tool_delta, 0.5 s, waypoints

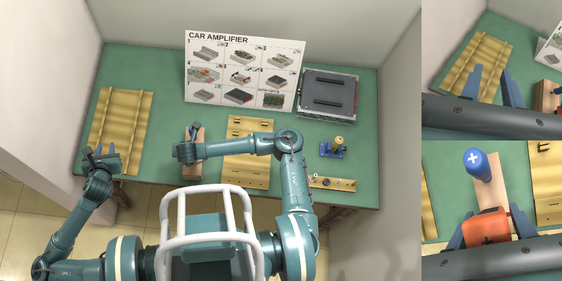R -87 1379 489, 1 93 37, 100 1 -7, 54. L -355 1257 454, -9 58 81, 99 0 12, 30. Base. Camera 1539, -1 93 35, 100 2 0

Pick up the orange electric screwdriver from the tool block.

R502500495500500500478 B500500500
